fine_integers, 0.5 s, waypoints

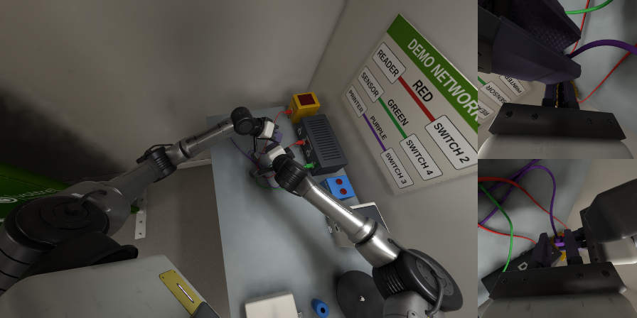R 528 141 118, 52 60 -61, 0 71 71, 25. L 585 160 119, 51 -61 -61, 0 71 -71, 7. Base. Head 40 65. Camera 207 39 708, 32 27 -91, 64 -77 0
52808,14122,11779,2824,24295,10037,2480,58546,16035,11947,-2769,24304,-10065,681,0,0,0,6977,11333

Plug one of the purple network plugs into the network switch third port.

53580,14984,10839,2805,24210,10100,2480,58545,16025,11950,-2769,24304,-10072,0,-8,0,0,6966,11331
